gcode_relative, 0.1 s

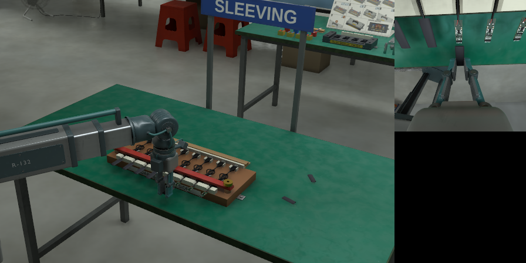R 632 6 46, 0 0 -100, 55 -84 0, 16. Base. Camera 186 -1218 903, 37 81 -45, 91 -41 1

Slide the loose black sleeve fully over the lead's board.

G91 G1 X2.9 Y2.1 Z0.0 A0.0 B0.0 C0.0 S12.8
